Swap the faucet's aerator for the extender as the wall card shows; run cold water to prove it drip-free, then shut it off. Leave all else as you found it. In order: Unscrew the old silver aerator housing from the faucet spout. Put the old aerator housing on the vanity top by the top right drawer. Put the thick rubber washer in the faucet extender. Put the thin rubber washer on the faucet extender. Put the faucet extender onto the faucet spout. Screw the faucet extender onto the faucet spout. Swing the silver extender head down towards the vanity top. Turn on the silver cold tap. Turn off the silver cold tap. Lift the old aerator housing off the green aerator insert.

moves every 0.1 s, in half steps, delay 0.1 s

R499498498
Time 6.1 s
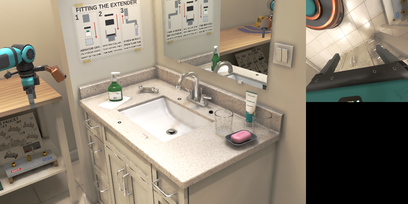C524 R353645593500600500471500596110

B501503497
B505510490
B511520481
B517530471
B521539462
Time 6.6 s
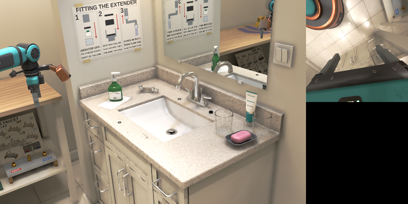C524 R359645596500600500475500597110

R497498499 B525546455
B529552449
B532556444
B534558442
B534558442
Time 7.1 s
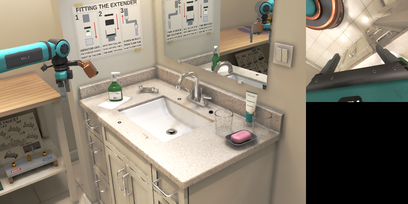C524 R391645610500600500493500600110

B533557443
B531554446
B528549451
B524543458
B519535465
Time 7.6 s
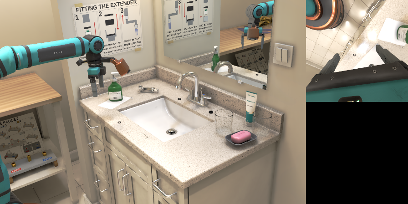C524 R427645618500600500513500599110

B514526474
B508516484
hold
hold
hold
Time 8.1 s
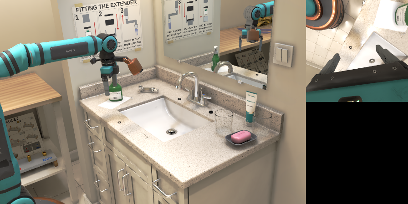C524 R440645619500600500519500598110

hold
hold
hold
R499498498
R506496494500492494500
R517496489500480487500
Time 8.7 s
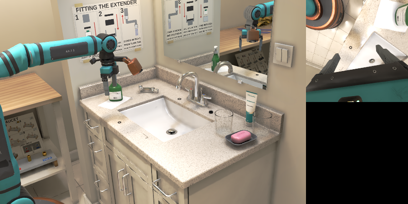C524 R440645619500600500519500598110

R534494481501462478500
R549492478502448470500
R561490474505436462500
R564488472510430456500
R563488473512430457500
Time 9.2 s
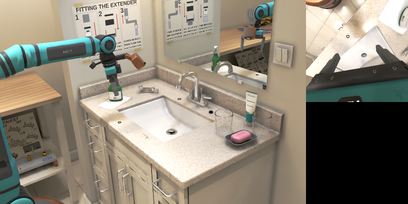C524 R449645616517598504487499599110

R558486477515434460500
R550486480516444467500
R541488483516454473500
R529490487514468480500
R518492491510478486500
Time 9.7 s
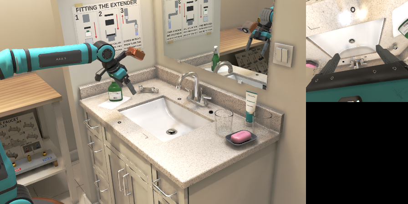C524 R462642611537588528440500580110

R509494495
hold
hold
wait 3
R495496498
hold
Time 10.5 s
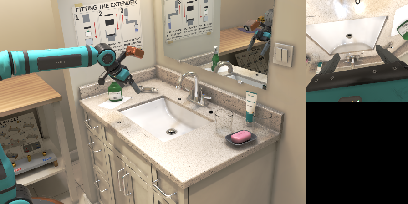C524 R465642610539585536432500574110

hold
hold
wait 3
R512500498501502497500
R531502497504506492500
R563508492505510483500
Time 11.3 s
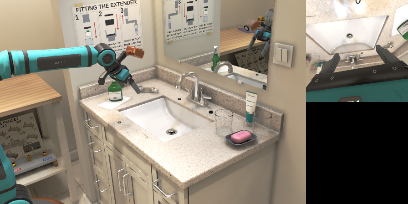C524 R466642609540584536433501574110

R591512488506514475500
R618514480507518468500
R633512475512520462496
R637510474512520457500
R633504475513518453486
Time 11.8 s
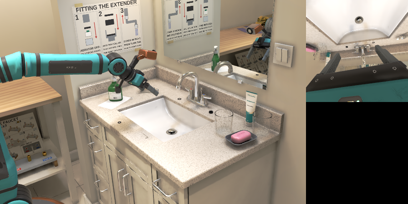C524 R491645606562570534444509582106

R622494485514512450500
R609484496518508449477
R593472511521506448500
R580466520521504446484
R564466519521500448500
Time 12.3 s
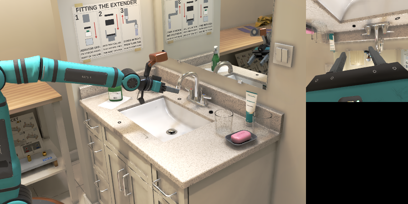C524 R518643605586536535457517589059

R550470516519496453495
R535478519520486461500
R522488524520478467500
R506508534520466478500
R490524544517458488500
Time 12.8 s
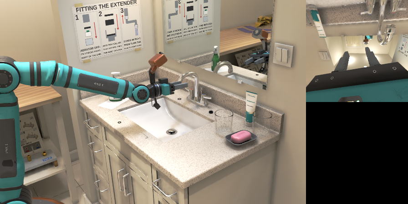C524 R528638610589501546454517587050

R474542550515448499500
R460556553513442508500
R453566551510444516500
R456566550505450519500
R470550547502462516500
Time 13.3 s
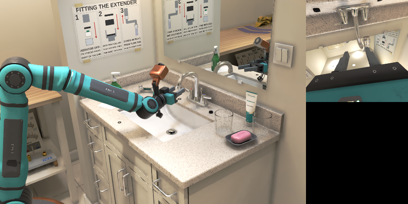C524 R522650622564496577423506564050

R487532541500474513500
R498514530500486506500
R501504521
R502498510
hold
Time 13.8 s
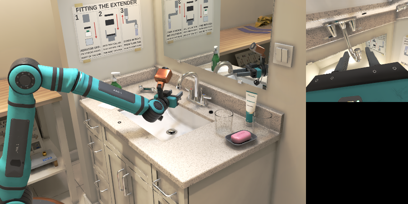C524 R520656630551500586414500551050

hold
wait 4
R503498503500490500486
R510498509501478502500
R515498518501460502500
R515496524500444500500
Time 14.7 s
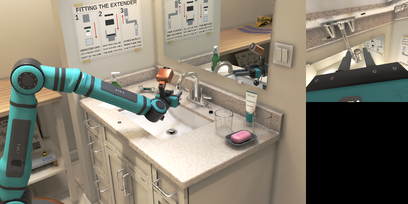C524 R521657631546500589411500546036

R510496528500434500500
R504496528500432500500
R497496522500442500500
R494496513502458499464
R494494506502476499500
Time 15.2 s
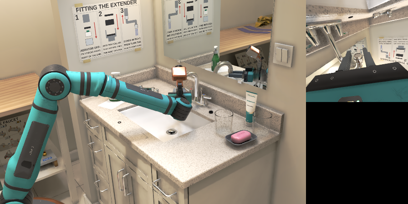C524 R524657638500501600400499500036

hold
hold
R498494501500502500500
R500494500500512500500
R501494502502528499500
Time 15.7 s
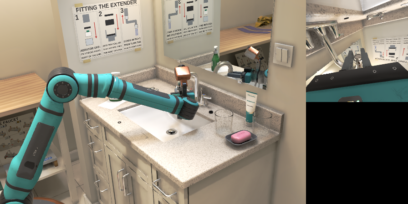C524 R523657638491501600400500491023

R505492502502554499500
R507492502502576499500
R508492499500586500500
R506492498500584500500
R503494497499572498500
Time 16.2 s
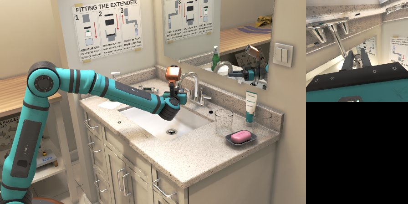C524 R525657638535500594406499535023

R502494495499560498500
R501494496497550499500
R501494496498544501500
R499494496498540501500
R499494496500536500500
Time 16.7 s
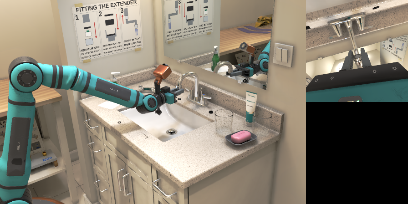C524 R526657638576500564436500576023

R499494496499534498500
R499494496499534498500
R499494496499534498500
R499494496500536500500
R499494496500540500500
